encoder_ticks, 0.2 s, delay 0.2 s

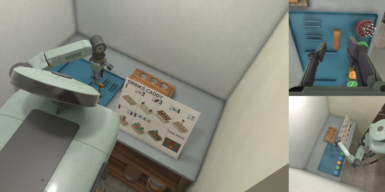R joints -76 108 70 118 65 98 51, 603 84 177, 0 0 -100, -99 15 0, 48. Torso joints 619. Base. Camera -225 -311 1219, 61 9 -79, 30 -94 13
1178,3272,2845,3396,2784,3162,2633,48,619,0,0,2048

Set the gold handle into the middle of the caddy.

1179,3245,2885,3427,2827,3135,2635,48,618,0,0,2048
